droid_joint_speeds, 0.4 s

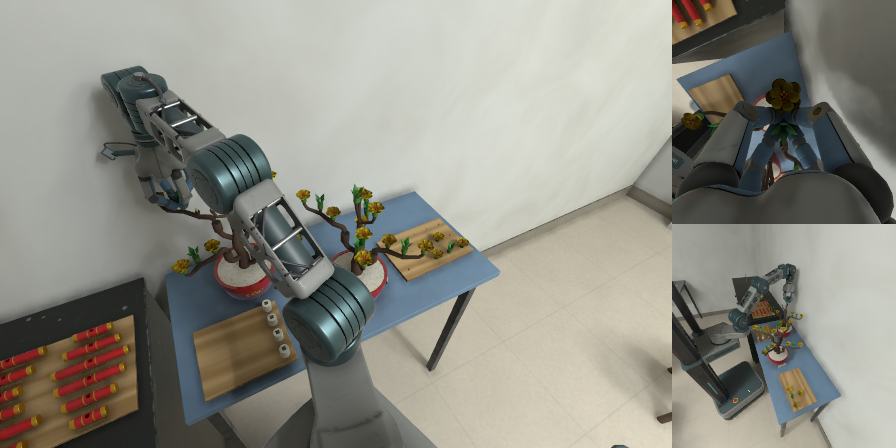R joints 31 -35 40 47 3 93 84, 682 -52 295, 1 0 -100, 12 -99 0, 9, tips 0 -14 157, 13 0 158, 0 14 157, -15 0 157. Torso joints 594. Base. Head -45 44. Camera -4 105 790, 51 -51 -69, -71 -71 0

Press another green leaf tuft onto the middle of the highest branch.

[-0.07, 0.10, -0.03, -0.08, -0.07, 0.11, 0.05, 1.00, 0.000, 0.000, 0.000, 0.000, 0.000, 0.000, 0.000, 0.000, 0.000, 0.000, 0.000, 0.000, 0.000, 0.000, 0.000, 0.000, 0.00, 0.00]
